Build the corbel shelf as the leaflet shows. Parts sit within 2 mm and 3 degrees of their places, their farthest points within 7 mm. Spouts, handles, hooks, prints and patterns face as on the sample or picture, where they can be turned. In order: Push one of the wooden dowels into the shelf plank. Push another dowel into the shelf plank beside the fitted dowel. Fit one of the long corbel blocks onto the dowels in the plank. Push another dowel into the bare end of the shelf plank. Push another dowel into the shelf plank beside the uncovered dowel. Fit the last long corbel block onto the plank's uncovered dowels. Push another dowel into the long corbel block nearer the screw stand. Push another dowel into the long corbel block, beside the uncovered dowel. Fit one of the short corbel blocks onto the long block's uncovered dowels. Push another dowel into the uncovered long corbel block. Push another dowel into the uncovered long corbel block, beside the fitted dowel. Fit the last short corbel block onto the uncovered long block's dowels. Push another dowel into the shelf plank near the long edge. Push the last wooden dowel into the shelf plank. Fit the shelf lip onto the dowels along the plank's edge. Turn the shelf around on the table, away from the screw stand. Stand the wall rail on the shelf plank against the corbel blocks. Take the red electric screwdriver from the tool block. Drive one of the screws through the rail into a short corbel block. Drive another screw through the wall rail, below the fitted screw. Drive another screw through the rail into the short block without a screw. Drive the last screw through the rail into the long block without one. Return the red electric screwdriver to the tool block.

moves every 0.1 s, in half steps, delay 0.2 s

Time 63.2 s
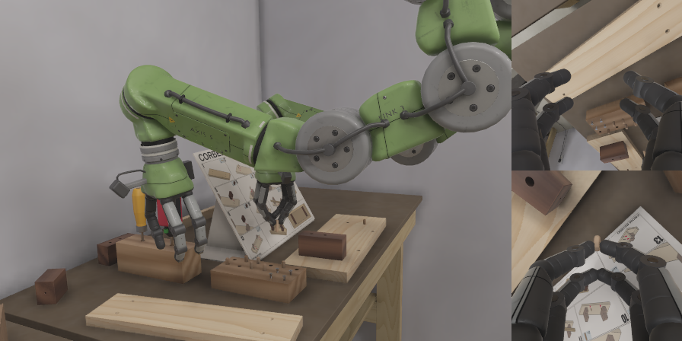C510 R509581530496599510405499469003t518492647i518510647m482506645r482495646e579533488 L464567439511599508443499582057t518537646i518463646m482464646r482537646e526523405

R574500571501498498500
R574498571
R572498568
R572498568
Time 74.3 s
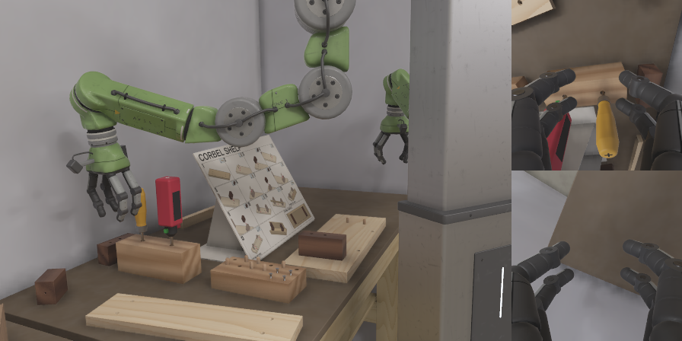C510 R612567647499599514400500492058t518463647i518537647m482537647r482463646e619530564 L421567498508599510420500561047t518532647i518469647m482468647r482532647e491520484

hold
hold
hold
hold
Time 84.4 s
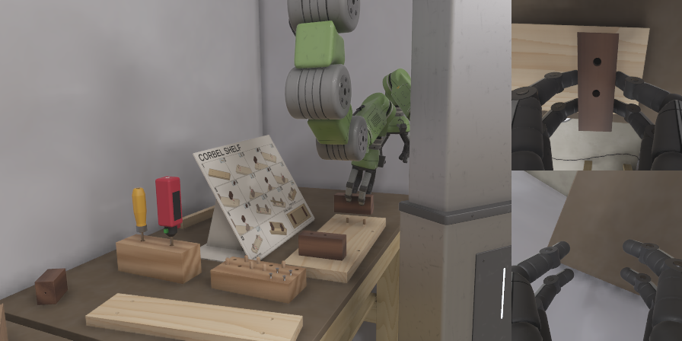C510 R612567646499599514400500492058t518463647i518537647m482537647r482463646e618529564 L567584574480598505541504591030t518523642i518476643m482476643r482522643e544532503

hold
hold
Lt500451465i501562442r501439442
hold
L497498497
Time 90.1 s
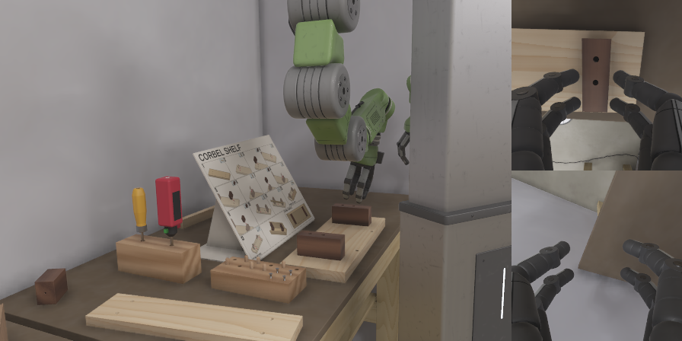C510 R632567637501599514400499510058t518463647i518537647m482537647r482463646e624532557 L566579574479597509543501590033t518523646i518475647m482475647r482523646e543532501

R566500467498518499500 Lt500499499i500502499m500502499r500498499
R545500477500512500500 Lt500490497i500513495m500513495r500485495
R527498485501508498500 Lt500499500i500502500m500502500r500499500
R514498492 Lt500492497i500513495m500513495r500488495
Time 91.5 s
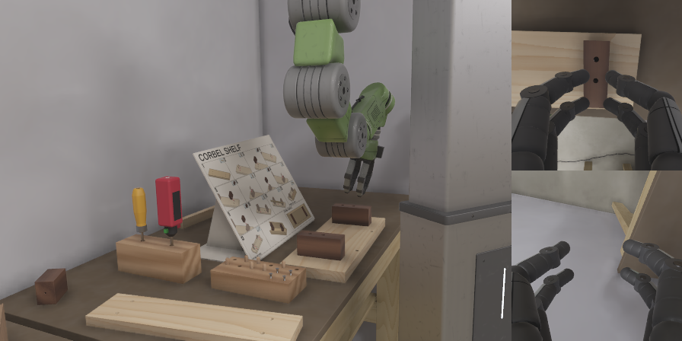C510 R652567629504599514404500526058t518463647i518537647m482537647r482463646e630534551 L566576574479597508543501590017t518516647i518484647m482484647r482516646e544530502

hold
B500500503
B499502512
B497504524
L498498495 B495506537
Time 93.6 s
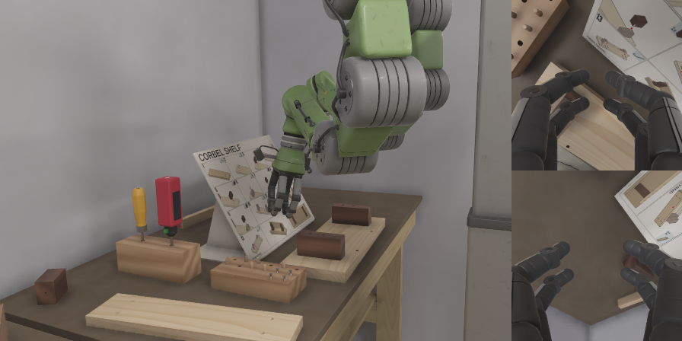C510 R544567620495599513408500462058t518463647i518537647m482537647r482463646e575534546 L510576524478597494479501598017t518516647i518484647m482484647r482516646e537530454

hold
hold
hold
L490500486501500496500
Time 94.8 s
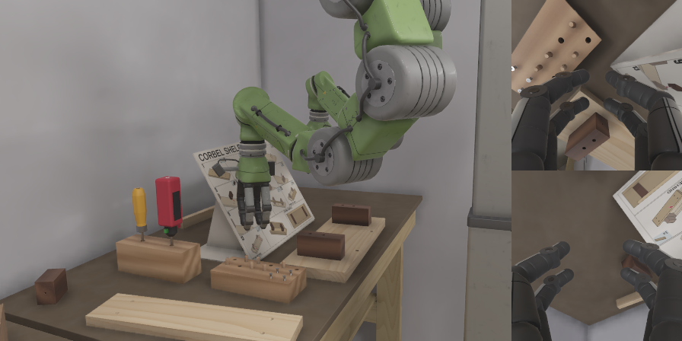C510 R544567620495599513408500462058t518463647i518537647m482537647r482463646e575534546 L495578506497600500474500597017t518516647i518484647m482484647r482516646e534532441

L472540466501498492500
L487534482
L497524492
hold
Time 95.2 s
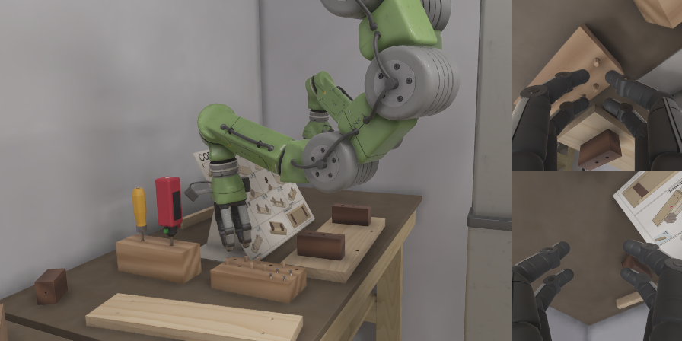C510 R544567620495599513408500462058t518463647i518537647m482537647r482463646e575534546 L484586494510599503471500596017t518516647i518484647m482484647r482516646e533534438

hold
L503500499
hold
hold
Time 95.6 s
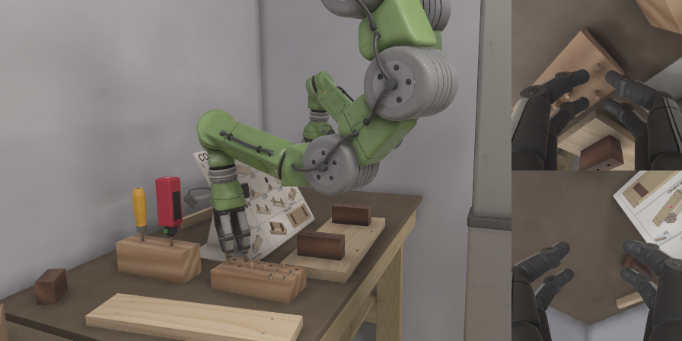C510 R544567620495599513408500462058t518463647i518537647m482537647r482463646e575534546 L484588493510599503471500596017t518516647i518484647m482484647r482516646e533535438

L500504500
L500510500
L503516499
L503520499
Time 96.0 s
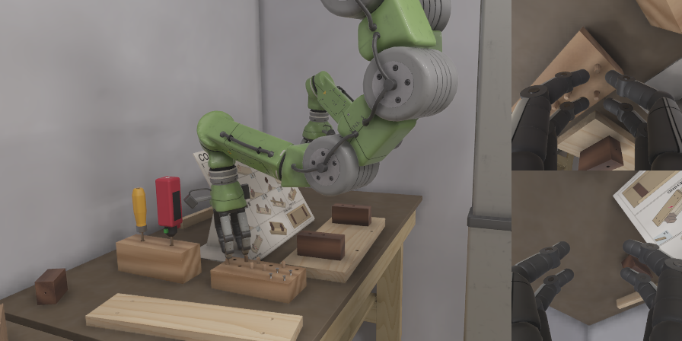C510 R544567620495599513408500462058t518463647i518537647m482537647r482463646e575534546 L484589494510599503471500596017t518516647i518484647m482484647r482516646e533535438

L500518500502498501500
L500510500
L501504496
hold
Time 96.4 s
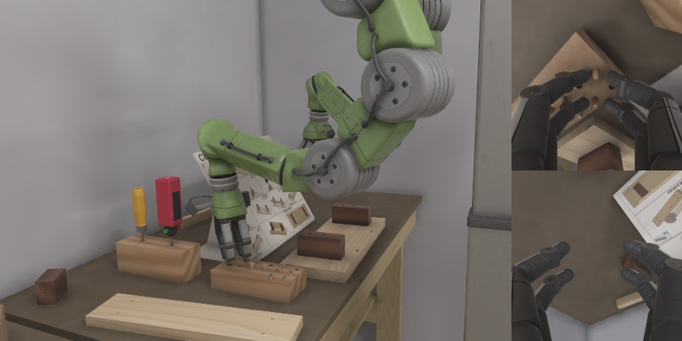C510 R544567620495599513408500462058t518463647i518537647m482537647r482463646e575534546 L484593494510599503470500596017t518516647i518484647m482484647r482516646e533536438

Li500499500
L501500498
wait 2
Lt500495500i500504500m500505500r500495500
hold
Lt500495500m500505500
Lt500495500i500504500m500505500r500495500
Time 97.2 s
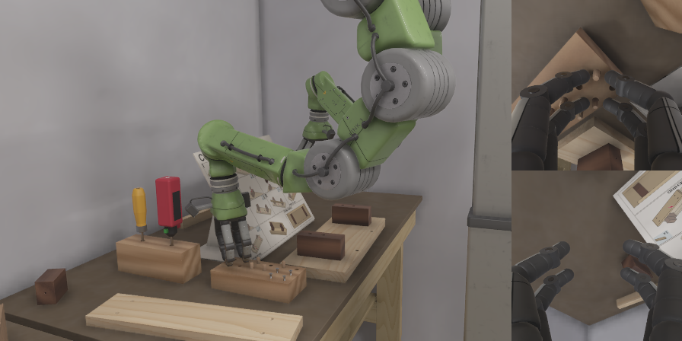C510 R544567620495599513408500462058t518463647i518537647m482537647r482463646e575534546 L484593494509599503470499595013t518514647i518485646m482485647r482515647e533536438

Lt500495500i500504500m500505500r500495500
Lt500495500i500504500m500505500r500495500
Lt500501500i500499500m500506500r500495500
Lt500497499i500503499m500503499r500498499
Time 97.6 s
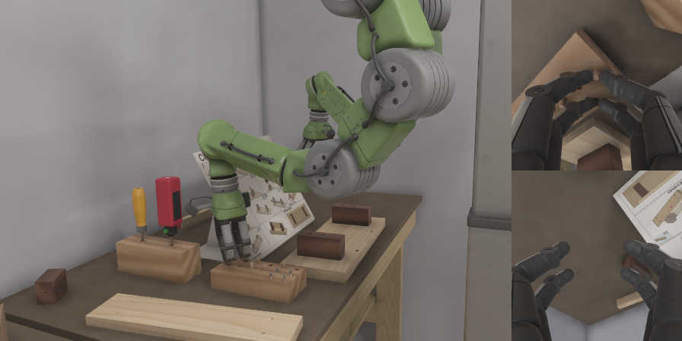C510 R544567620495599513408500462058t518463647i518537647m482537647r482463646e575534546 L484593494509599504470499596005t518510647i518488647m482491647r482509647e533536438

Lt500494497i500509496m500507496r500494497
L501502498t500490496i500514495m500511494r500490495
Lt500490495i500515493m500511494r500489494
Li500514494m500510495
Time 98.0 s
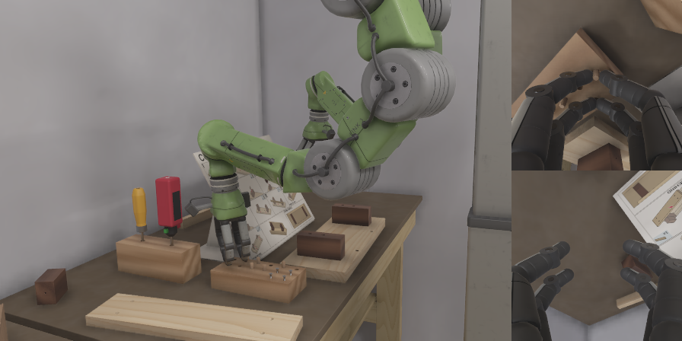C510 R544567620495599513408500462058t518463647i518537647m482537647r482463646e575534546 L484593494509599504470499596004t518509647i518489646m482494646r482505645e533536438

L503498499m500511495
L503494499t500491496r500491496
L501484498
L501470498
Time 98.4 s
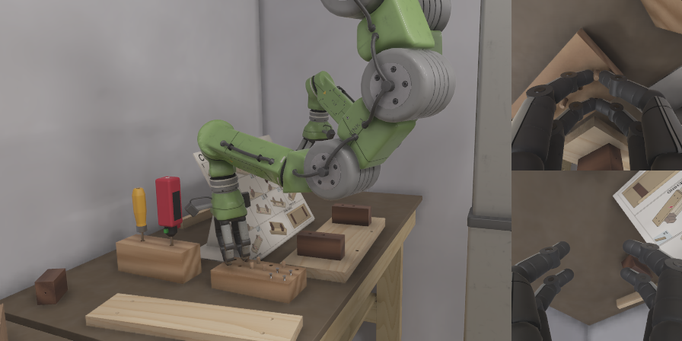C510 R544567620495599513408500462058t518463647i518537647m482537647r482463646e575534546 L484593494510599503470499596003t518508646i518490646m482495646r482504645e533536438

L510460502
L524454505
L543454510
L562460517499498497500
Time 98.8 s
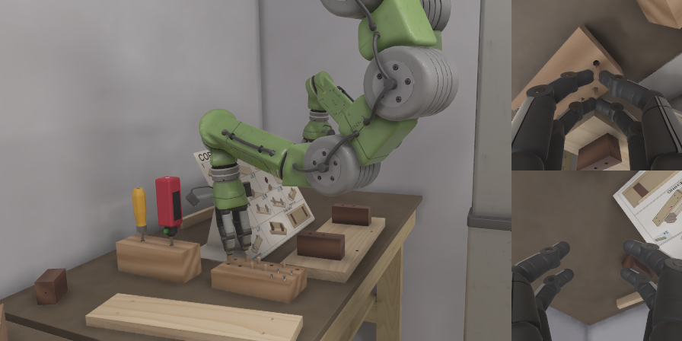C510 R544567620495599513408500462058t518463647i518537647m482537647r482463646e575534546 L486586495509599504470499595003t518508646i518490646m482494646r482505645e533535438

L575468522
L584474526500498500500
L588478527
L590478528501498498500
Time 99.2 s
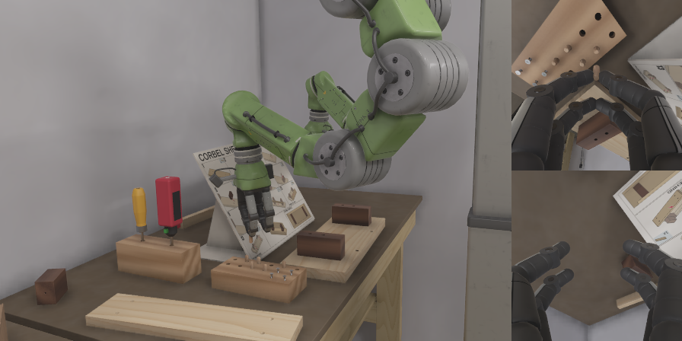C510 R544567620495599513408500462058t518463647i518537647m482537647r482463646e575534546 L500578499510599503469500595003t518508646i518490646m482494646r482505645e537533436

L590478528
L589478525501498498500
L589480525501496498500
L584486526
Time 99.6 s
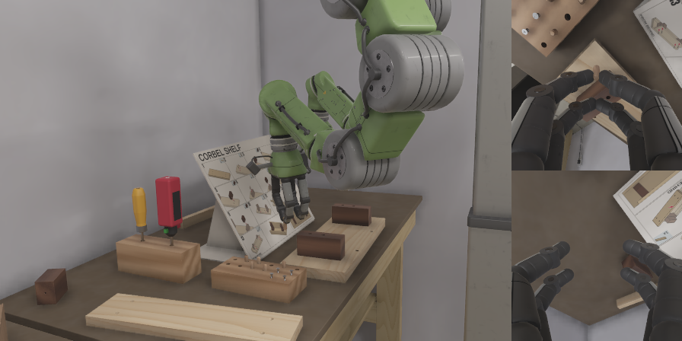C510 R544567620495599513408500462058t518463647i518537647m482537647r482463646e575534546 L519574505509600503468500595003t518508646i518490646m482494646r482505645e539532434

L573498521
L556512517
L537524510501498498500
L520532503
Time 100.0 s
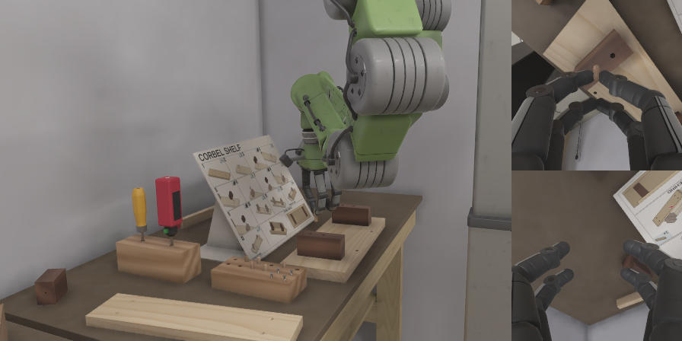C510 R544567620495599513408500462058t518463647i518537647m482537647r482463646e575534546 L534572510509600504467500594003t518508646i518490646m482494646r482505645e540533436

L507530498
L501518498
L501508498
hold
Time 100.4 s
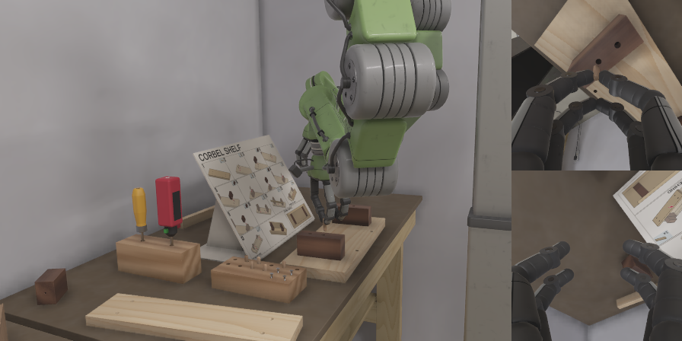C510 R544567620495599513408500462058t518463647i518537647m482537647r482463646e575534546 L540578512510599504466500594003t518508646i518490646m482494646r482505645e541537436

L501500498
hold
hold
L496502499
L494506500
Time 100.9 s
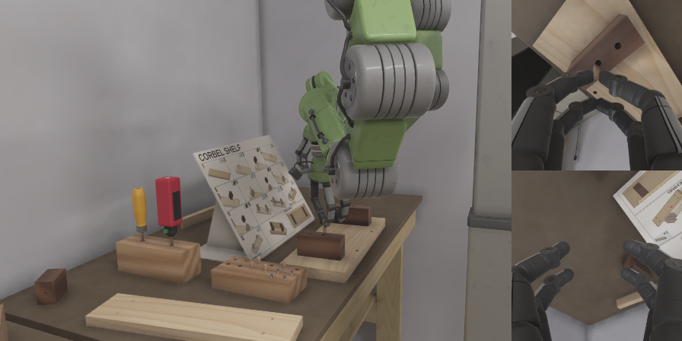C510 R544567620495599513408500462058t518463647i518537647m482537647r482463646e575534546 L540579512510599504466500594003t518508646i518490646m482494646r482505645e541537436

hold
L501502498
L501502498
L501504498
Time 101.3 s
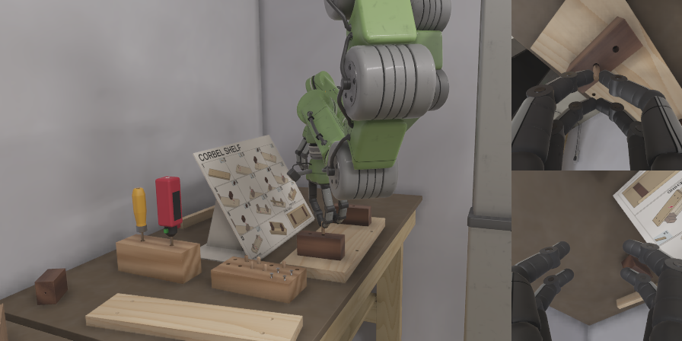C510 R544567620495599513408500462058t518463647i518537647m482537647r482463646e575534546 L539580513510599504466500594003t518508646i518490646m482494646r482505645e540537436

L501506496
L501506496
hold
hold
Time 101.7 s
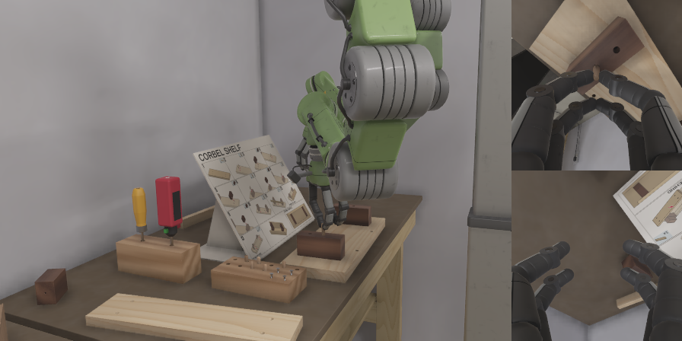C510 R544567620495599513408500462058t518463647i518537647m482537647r482463646e575534546 L539581512510599504466500594003t518508646i518490646m482494646r482505645e541538436

hold
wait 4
L501506498t500478488i500531481m500529481r500472482
L501510496t500476486i500533479m500532478r500470479
L501508496t500492497i500512495m500512495r500489495
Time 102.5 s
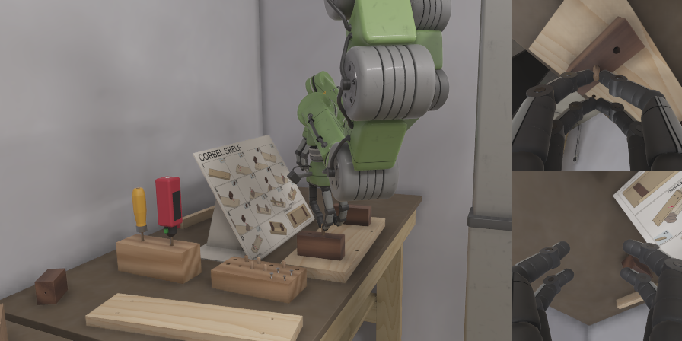C510 R544567620495599513408500462058t518463647i518537647m482537647r482463646e575534546 L539581513510599504466500594003t518508646i518490646m482494646r482505645e541538436

Lt500501501i500499501m500499501r500501501
L500496496t500502501i500498501m500498501r500502501
L500486496t500503500i500498500m500498500r500503500
L500480496t500502499i500497500m500498499r500503500
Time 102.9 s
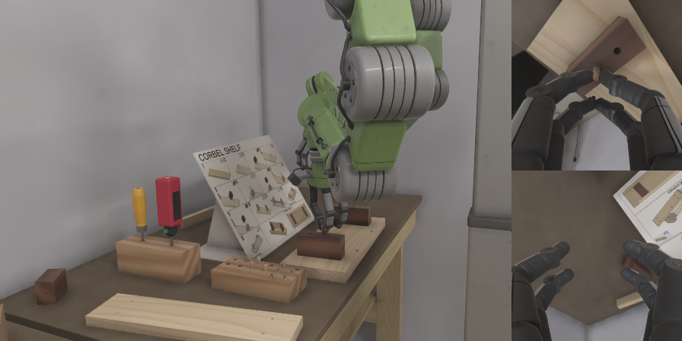C510 R544567620495599513408500462058t518463647i518537647m482537647r482463646e575534546 L539583512510599504466500594004t518509647i518489646m482493647r482506646e541538436

L500480496t500504499i500496500m500497499r500504500
L501486498i500498500m500495500r500505500
Lm500495500r500505500
Lr500504501
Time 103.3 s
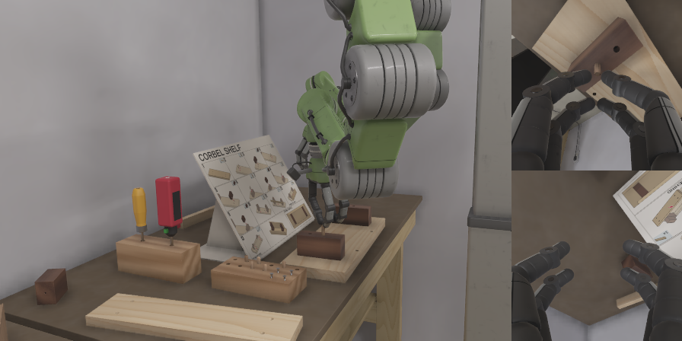C510 R544567620495599513408500462058t518463647i518537647m482537647r482463646e575534546 L539579512510599504466500594011t518513646i518486647m482490646r482509646e541537436

Lt500498500i500503500m500503500r500499501
Lt500496500i500505500r500497501
Lt500496500r500496500
Lt500496500i500505500m500504500r500495500
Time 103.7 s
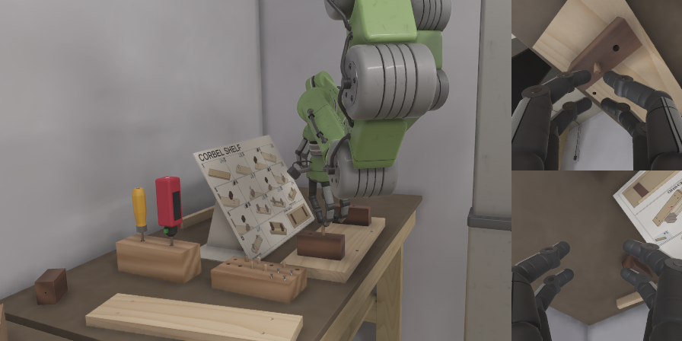C510 R544567620495599513408500462058t518463647i518537647m482537647r482463646e575534546 L539579512510599504466500594011t518514646i518487646m482488646r482513646e541537436

Lt500496500i500505500m500504500r500495500
Lt500496500i500505500m500504500r500495500
L501502498t500496500i500504500m500504500r500496500
L501510498t500495498i500508496m500508496r500491496
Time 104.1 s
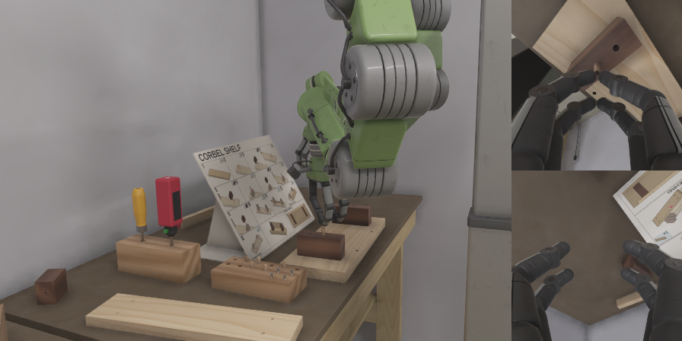C510 R544567620495599513408500462058t518463647i518537647m482537647r482463646e575534546 L539579512510599504466500594002t518509646i518492647m482492646r482508647e540537436

L501516498t500477486i500533478m500533478r500466477
L500520496t500471480i500541468m500542468r500458467
L500524496t500473482i500539471m500539471r500461470
L499528497t501475484i500538473m500538473r500462472
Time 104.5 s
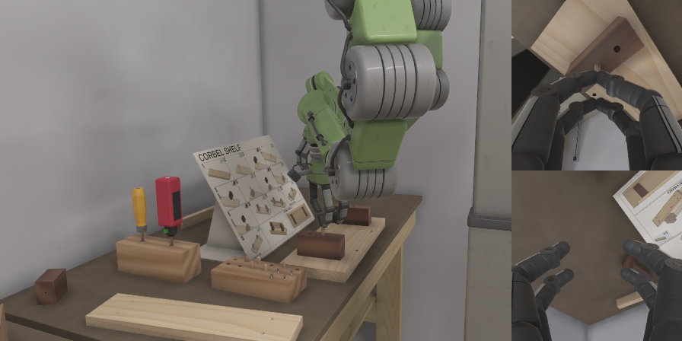C510 R544567620495599513408500462058t518463647i518537647m482537647r482463646e575534546 L539580512510599504466500594000t518505645i518495646m482495646r482505646e541538436

L499528497t501479488i500534478m500533478r500467477
L500526496t501484491i500529483m500528483r500472482
Lt500488494i500524488m500522488r500477487
Lt500492497i500518492m500516492r500483492
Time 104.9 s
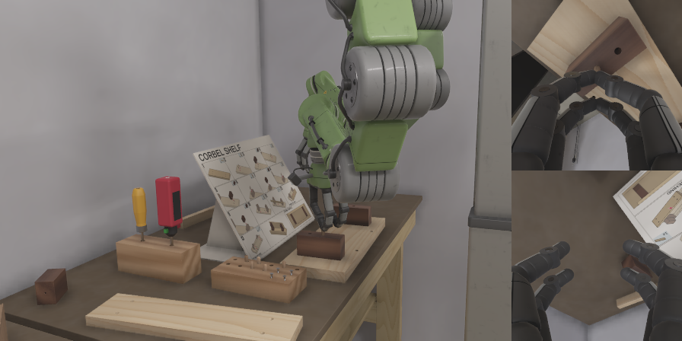C510 R544567620495599513408500462058t518463647i518537647m482537647r482463646e575534546 L539582513509599505465499594000t518503644i518494646m482495646r482505646e541538435

Lt500497500i500512496m500510496r500489496
L498520493t500499501i500510497m500508497r500492497
L498500493t500503502i500506498m500504498r500496497
L498480493t500509503i500497500m500496500r500504499
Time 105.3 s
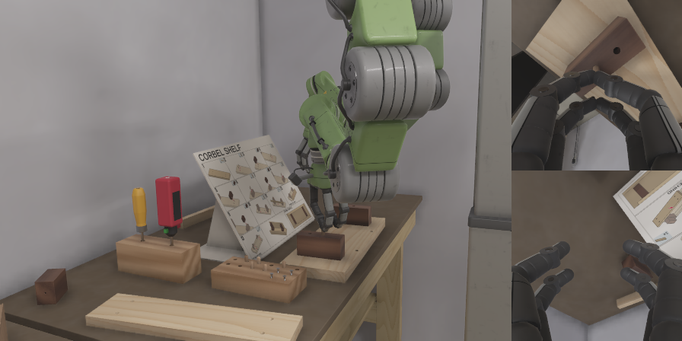C510 R544567620495599513408500462058t518463647i518537647m482537647r482463646e575534546 L539583513508600505465499594000t518502643i518493646m482494646r482506647e541539436

L497464497t500512502i500491500m500490500r500510500
L495456496501496498500t500511501i500490500m500490500r500510500
L486460492498486499500
L475464488498474499500
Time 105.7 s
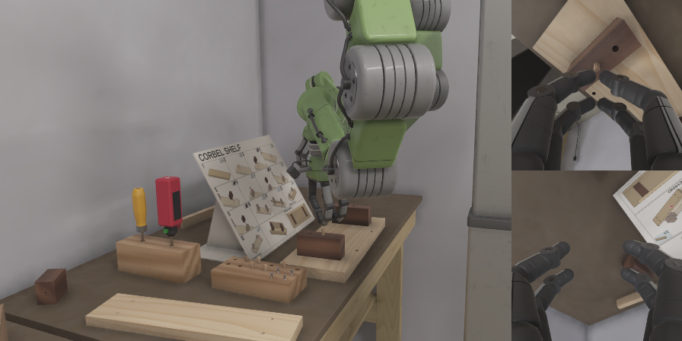C510 R544567620495599513408500462058t518463647i518537647m482537647r482463646e575534546 L538577512510599504465500594007t518512646i518489646m482489646r482511646e540537436

L458478486499462502500
L443492482499450504500e497494492
L432504481497442501500e497498492
L429510479497436501500e497504492
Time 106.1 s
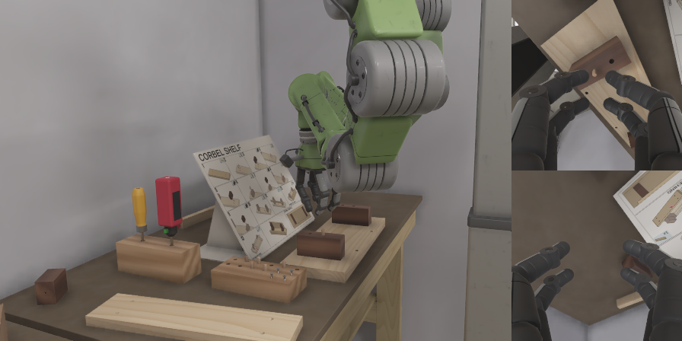C510 R544567620495599513408500462058t518463647i518537647m482537647r482463646e575534546 L531571510508600505445500584017t518517646i518483646m482484646r482517646e540534436

L429514479499436504500
L429514479499436504500
L429512479501436503500
L429514479502436501500
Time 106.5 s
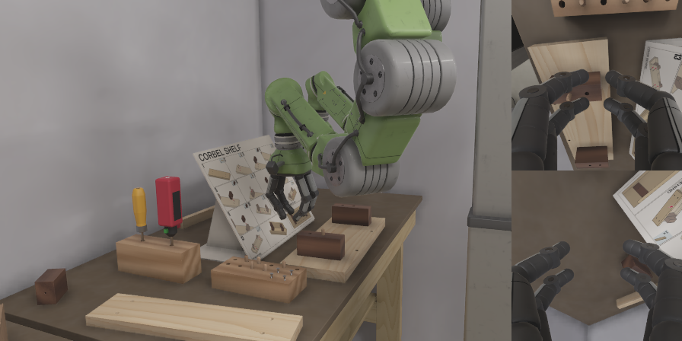C510 R544567620495599513408500462058t518463647i518537647m482537647r482463646e575534546 L515574506505600507413501549017t518517646i518483646m482484646r482517646e539535434

L429514479502436501500
L431516480501438503500
L441524482502446501500
L451534483502456501500
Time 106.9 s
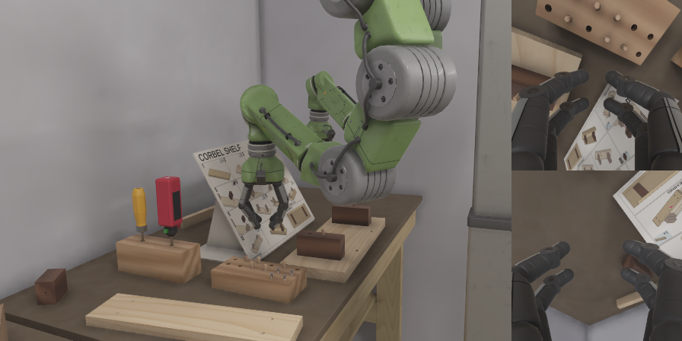C510 R544567620495599513408500462058t518463647i518537647m482537647r482463646e575534546 L501576503501600509400501508017t518517646i518483646m482484646r482517646e538539435

L466540489502468501500
L479540492501480503500
L491532495
L499520497
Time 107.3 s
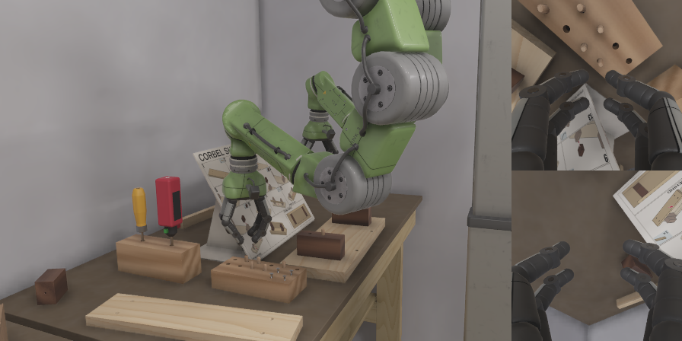C510 R544567620495599513408500462058t518463647i518537647m482537647r482463646e575534546 L490585500498599510404501473017t518517646i518483646m482484646r482517646e537542435

L501510498
hold
hold
hold
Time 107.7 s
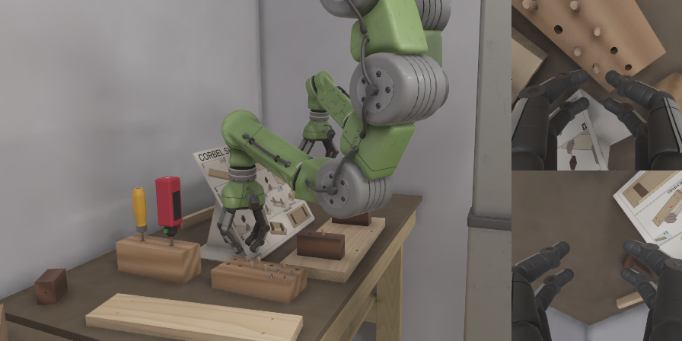C510 R544567620495599513408500462058t518463647i518537647m482537647r482463646e575534546 L489589500497599510404500471017t518517646i518483646m482484646r482517646e537543434

L503508499
L503518499
L503520499
L503518499
L501512498
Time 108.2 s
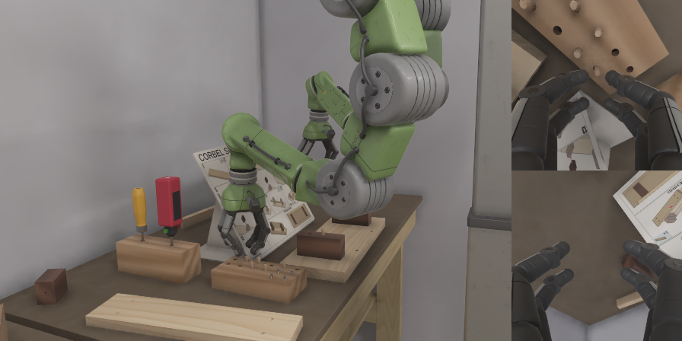C510 R544567620495599513408500462058t518463647i518537647m482537647r482463646e575534546 L489591500497599510404500471017t518517646i518483646m482484646r482517646e537544434

hold
hold
hold
hold
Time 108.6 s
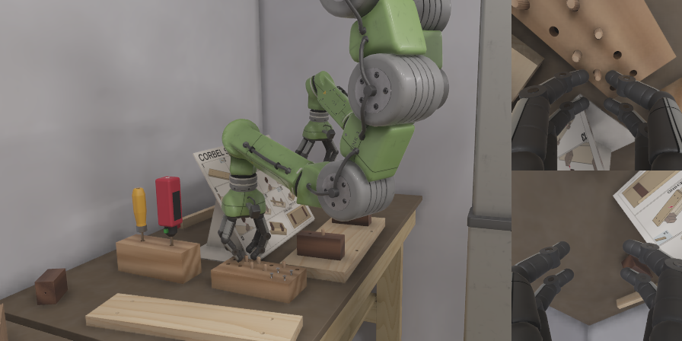C510 R544567620495599513408500462058t518463647i518537647m482537647r482463646e575534546 L489593500497599510404500471017t518517646i518483646m482484646r482517646e538544434

hold
hold
hold
Li500500501
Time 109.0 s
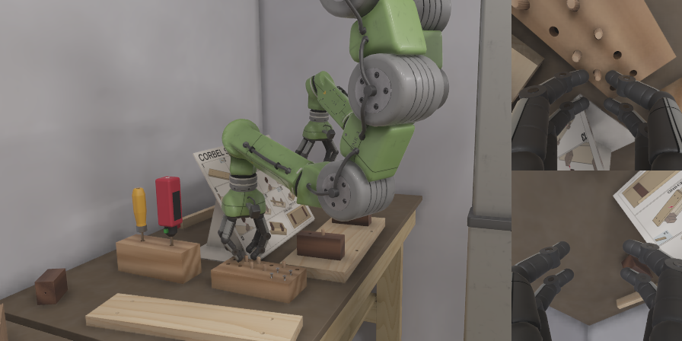C510 R544567620495599513408500462058t518463647i518537647m482537647r482463646e575534546 L489593500497599510404500471017t518517646i518483646m482484646r482517646e538544434

hold
hold
hold
hold
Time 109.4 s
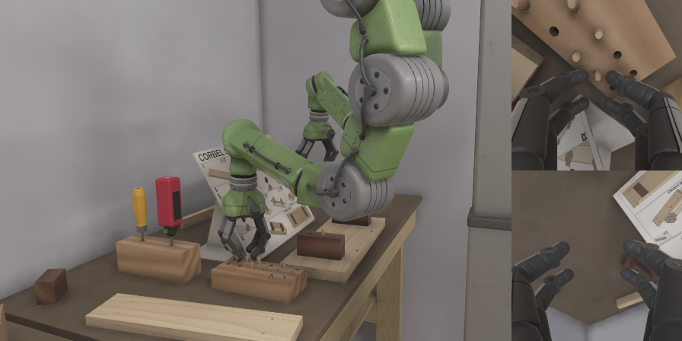C510 R544567620495599513408500462058t518463647i518537647m482537647r482463646e575534546 L489593500497599510404500471017t518517646i518484647m482484646r482517646e538544434

hold
hold
hold
Li500499500
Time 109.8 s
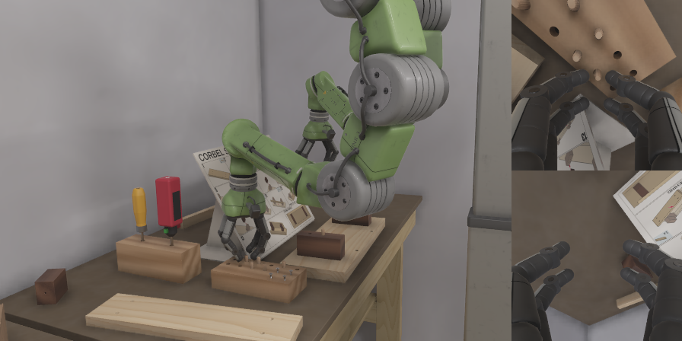C510 R544567620495599513408500462058t518463647i518537647m482537647r482463646e575534546 L489593500497599510404500471017t518517646i518484647m482484646r482517646e538544434

hold
Lt500499500i500501500m500501500r500499500
Lt500495500i500505500m500505500r500495500
hold
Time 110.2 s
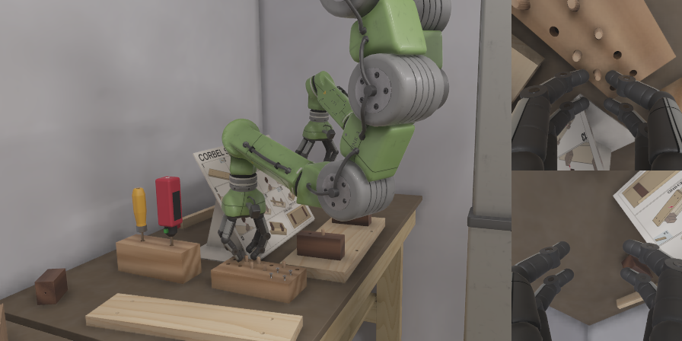C510 R544567620495599513408500462058t518463647i518537647m482537647r482463646e575534546 L489593500497599510404500471017t518517646i518484647m482484646r482517646e538544434

Lt500495500i500505500m500505500r500495500
Lt500495500i500505500m500505500r500495500
Lt500496500i500505500m500505500r500495500
Lt500495500i500505500m500505500r500495500
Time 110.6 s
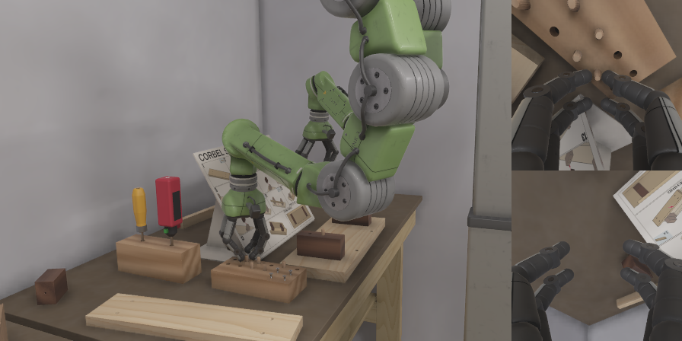C510 R544567620495599513408500462058t518463647i518537647m482537647r482463646e575534546 L489593500497599510404500471009t518512646i518487647m482488647r482512647e538544434

Lt500501500i500500499m500505500r500495500
Lt500497499i500505498m500502499r500498499
Lt500494497i500510496m500507497r500493497
Lt500490496i500515494m500511494r500489494
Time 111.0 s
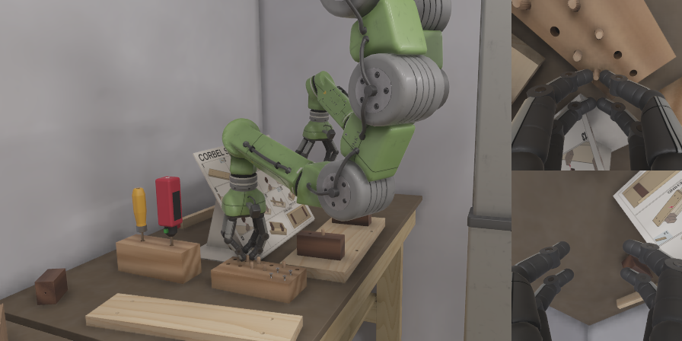C510 R544567620495599513408500462058t518463647i518537647m482537647r482463646e575534546 L489593500497599510404500471005t518509647i518489647m482493647r482507647e538544434

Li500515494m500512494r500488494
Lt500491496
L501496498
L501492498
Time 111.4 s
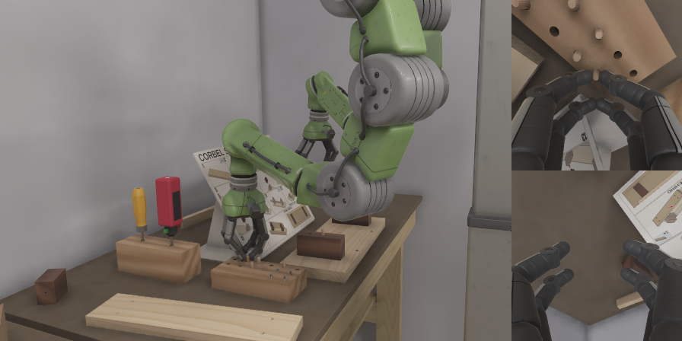C510 R544567620495599513408500462058t518463647i518537647m482537647r482463646e575534546 L489593500497599510404500471003t518508647i518489647m482494646r482506646e538544434

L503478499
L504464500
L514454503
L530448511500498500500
